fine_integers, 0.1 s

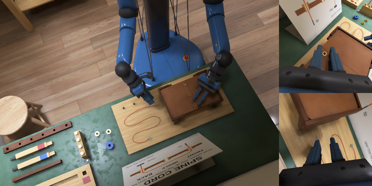R 522 -292 90, 57 33 -75, 82 -22 53, 26. L 635 -95 153, 41 -71 -58, -87 -50 1, 20. Base. Camera 997 -394 1375, -38 5 -92, 36 93 -10
52150,-29164,8990,21080,18705,10410,2600,63507,-9492,15298,21169,-12164,10902,2040,0,0,0

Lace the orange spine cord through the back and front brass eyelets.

52822,-29321,7452,21956,21306,6403,2600,63528,-9472,15278,21163,-12162,10898,2040,1,8,7
